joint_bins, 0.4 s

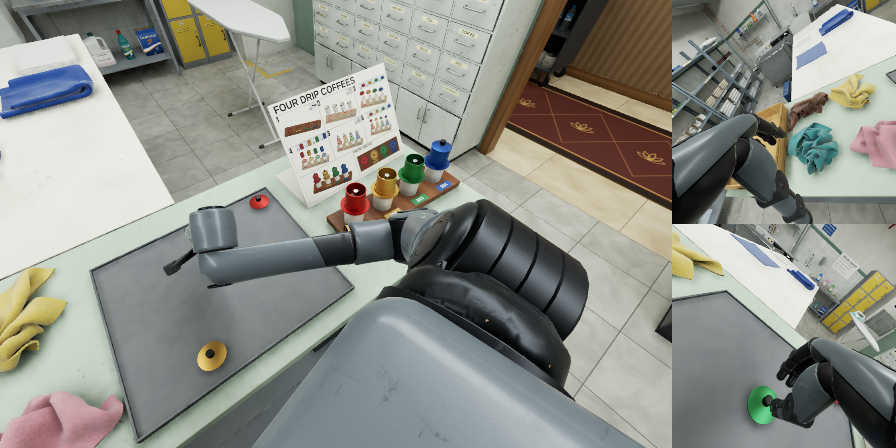R joints 18 42 -43 109 7 -73 66, 570 -184 76, 4 0 -100, 98 -19 4, 27, tips 16 25 123, 25 68 124, 6 68 124, -13 40 67. L joints -13 64 41 131 67 -94 28, 430 466 363, 0 0 -100, -98 -19 1, 96, tips 17 13 122, 29 -106 123, 6 -107 125, -18 -107 121. Torso joints 769. Base. Head -52 50. Camera 98 -59 659, 39 -50 -77, -79 -62 0

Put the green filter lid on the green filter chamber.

129 127 128 126 129 129 127 71 128 128 128 128 128 128 128 128 128 128 128 128 128 128 128 127 128 128 128 255 128 128 128 128 128 128 128 128 128 128 128 128 128 128 128 128 128 128
